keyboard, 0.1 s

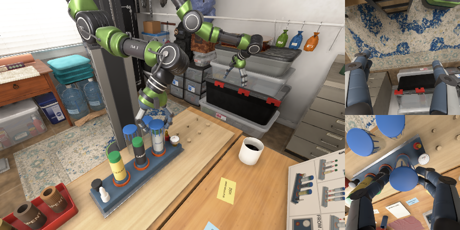R -62 362 431, 1 100 0, 93 -1 37, 54, tips 0 -35 145, 12 36 147, -12 36 146. L 389 413 941, 0 100 0, -55 0 84, 126, tips 0 75 145, 12 -74 147, -12 -74 147. Base. Camera 1383, 0 59 81, 100 1 0

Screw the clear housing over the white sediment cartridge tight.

R> q11 z8
